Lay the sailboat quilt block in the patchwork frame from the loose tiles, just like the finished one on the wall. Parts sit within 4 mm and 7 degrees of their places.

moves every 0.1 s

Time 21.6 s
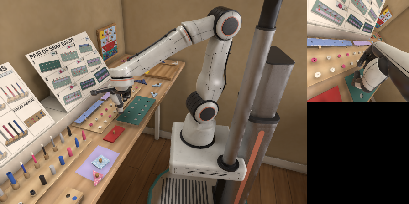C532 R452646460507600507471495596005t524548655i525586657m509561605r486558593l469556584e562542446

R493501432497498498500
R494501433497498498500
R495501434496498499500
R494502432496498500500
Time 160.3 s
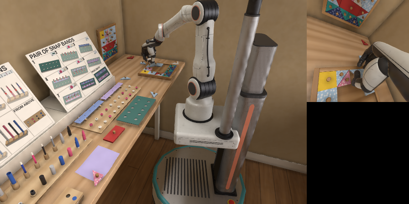C532 R487647613500600501446500584005t524548654i525586657m509562605r486557594l469556585e557542502

R496500508501516500500
R496499508501515499500
R497499508501515499500
R497499509501516499500
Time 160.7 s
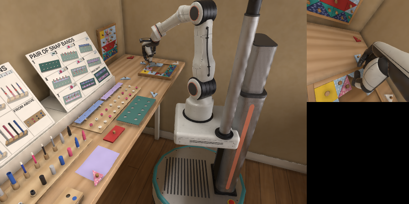C532 R485646618500600501468499595005t524548654i525586657m509562605r486557594l469556585e555542504

R496500511501518499500
R496500512501521499500
R496499512501521499500
R495499514501526499500
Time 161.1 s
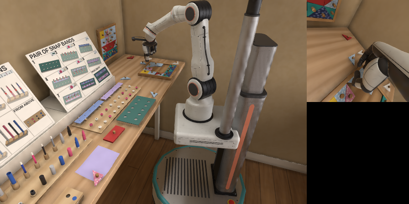C532 R484646624500600501499499600005t524548654i525586657m509562605r486557594l469556585e551544508

R493500518500533499500
R491501521500537499500
R491502522500538498500
R493503520500534498500
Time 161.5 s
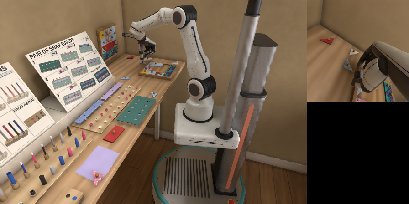C532 R482646636501600500551500586005t524548654i525586657m509562605r486557594l469556585e538550521

R494503517500529499500
R495504512500522499500
R497507507500513499500
R499507503500506499500
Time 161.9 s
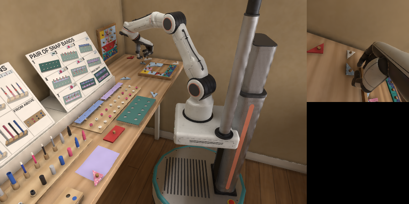C532 R481648641501600500573499568005t524548654i525586657m509562605r486557594l469556585e527559532

hold
hold
R501499498500500500500
hold
R500504501
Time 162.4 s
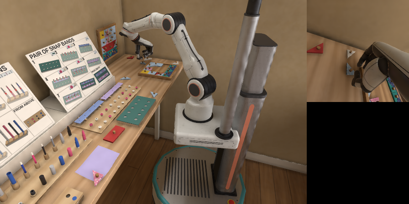C532 R481649641502600500574499568005t524548654i525586657m509562605r486557594l469556585e526560533

R498511503
R497517504
R497517503
R498514502
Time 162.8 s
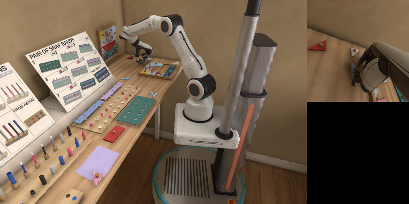C532 R479656643502600500574499568005t524548654i525586657m509562605r486557594l469556585e524563535

R500509501
R501505499
hold
Rt501500500
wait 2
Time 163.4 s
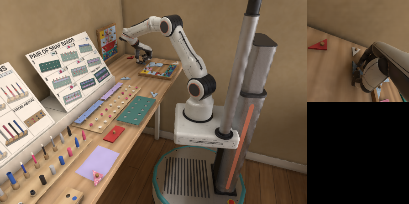C532 R479658643502600500574499568004t524548654i525586656m509562605r486557594l469556585e523564536

Rt500505500i500495500
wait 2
Rt500498500i500499500
Rt500500499i500499499m500500499r500500499l501500499
Rm500500497r500501497l501500497
Rt500501500m500500496r500500496l501500496
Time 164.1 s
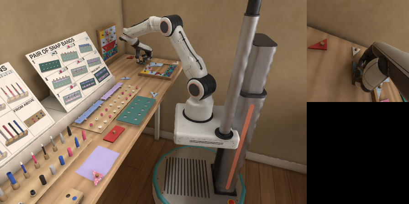C532 R479658643502600500574499568000t524551654i526582656m509562604r486557592l470556583e523564536

R501496499i500499500m500500496r500501496
R501490499m500500497r500501497l500501498
R501482498l500501498
R502476496m500500498
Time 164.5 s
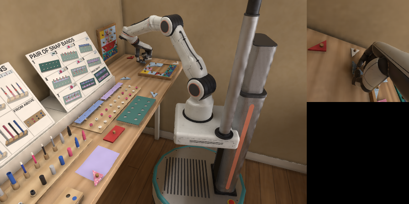C532 R479656643502600500574499568000t524551654i526582656m509562600r486558588l470557580e524563535

R505475489i500498500
R509477480r500500499
R514484471t500502500
R518491465
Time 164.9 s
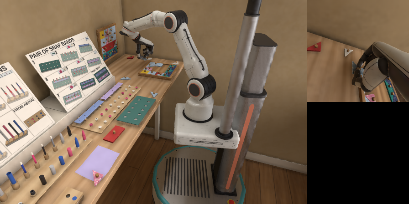C532 R483646635501600500574499568000t524551654i526581657m509562598r486558587l470557579e529556528

R520497460
R521499456499499499500t500502499
R522499455
R521499456
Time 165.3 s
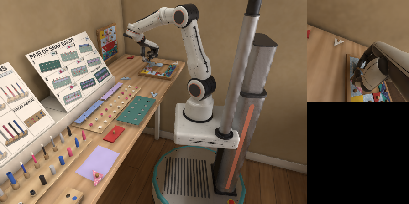C532 R492645617501600501573498569000t524551654i526581657m509562598r486558587l470557579e540547514

R519499459
R517500465499500499500
R514505474
R510512482
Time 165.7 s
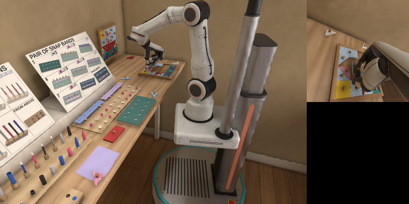C532 R499646602502600501572498569000t524551654i526581657m509562598r486558587l470557579e549543504

R505515490
R502514496499500500500
R501509499
R501504499
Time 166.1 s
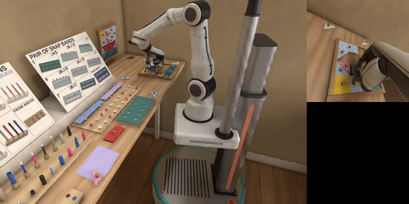C532 R500652600502600500573498569000t524551654i526581657m509562598r486558587l470557579e549543504

hold
hold
hold
R500501500
R500503500
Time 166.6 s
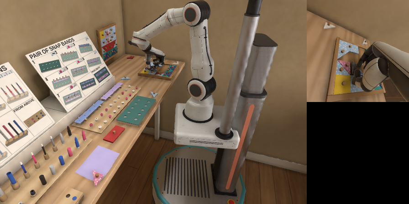C532 R500652600502600500573499569000t524551654i526581657m509562598r486558587l470557579e548543504

R500505500
R500506500
R497504498
R495502497
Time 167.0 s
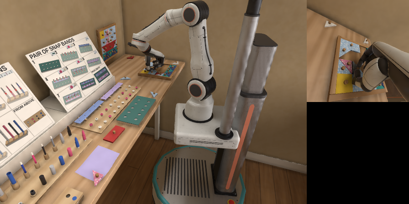C532 R499655599502600500573499569000t524551654i526581657m509562598r486558587l470557579e547544505

R496501498
R498501499
Ri500497499
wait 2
Rt500501500i500498499
Rt500501500i500499500
Rt500499500i500501500
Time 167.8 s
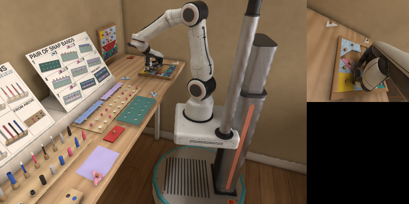C532 R498655599502600500573499569000t524552654i525582657m509562598r486558587l470557579e547544505

Rt500498500i500502500
Rt500497500i500503500
hold
hold
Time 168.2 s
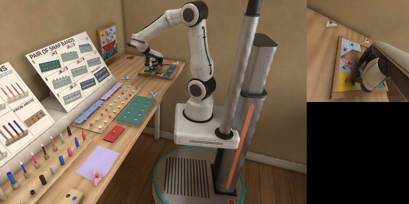C532 R498655599502600500573499569003t524549654i526585657m509562598r486558587l470557579e547544505

hold
R501497500
R501492499
R500485496500501500500t500499500m500500503r500500502l500499502
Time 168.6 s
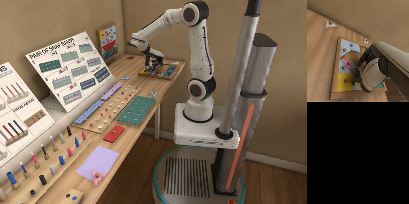C532 R498653599502600500573499569003t524549654i525585657m509562598r486558587l470557579e547544505

R500480489500502500500r500500503l500500502
R501482478500503500500m500500503l500500502
R502489465500505500500m500500503r500500503l500500502
R502496453499508500500m500500503r500500503l500500502
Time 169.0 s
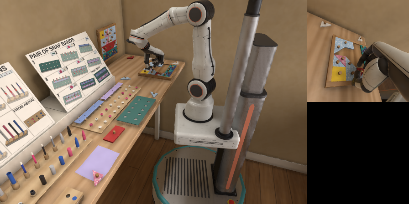C532 R499646587501600501577498564004t524548654i525586657m509561602r486558591l469556582e552542499

R501499443499510500500m499500503r500500503l501500502
R502501438499511499500m499500503
R503501436499511499500l501499501
R503501438498510500500m500501501
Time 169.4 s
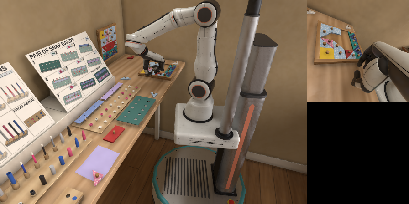C532 R500646561502600502586498551004t524548654i526586657m508561605r486558593l470556584e558541493

R504503437497511500500l500499501
R504503438497511500500
R503502439498511499500
R503500444498510499500
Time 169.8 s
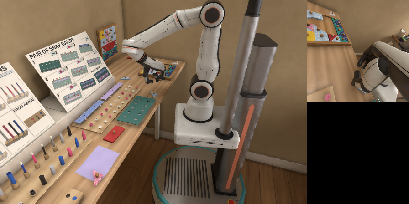C532 R503647534502600502593498537004t524548654i526586657m509562605r486558593l470555585e563541491

R503501452497508500500
R503503464497506500500
R502506475497505500500
R501506487
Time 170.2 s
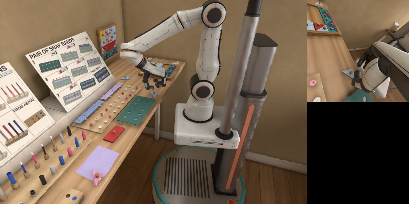C532 R504649520502600501596498529004t524548654i526586657m509562605r486558593l470555585e563541491

R500503495
hold
hold
hold
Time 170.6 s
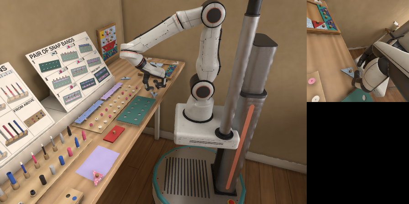C532 R504649519502600499596499529004t524548654i526586657m509562605r486558593l470555585e563541491

hold
R499508503
R498515506500501500500
R497517506
R498515505
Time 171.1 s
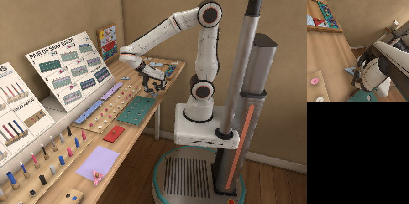C532 R503654521502600499596498528004t524548654i526586657m509562605r486558593l470555585e559541492

R499512502
R500507501
R500503500
hold
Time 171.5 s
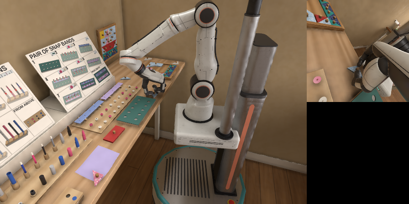C532 R502658522502600499596498528004t524548654i526586657m509562605r486558593l470555585e556541492

hold
Rt500505500i500495500
hold
Ri500495500
Rt500498500i500495500
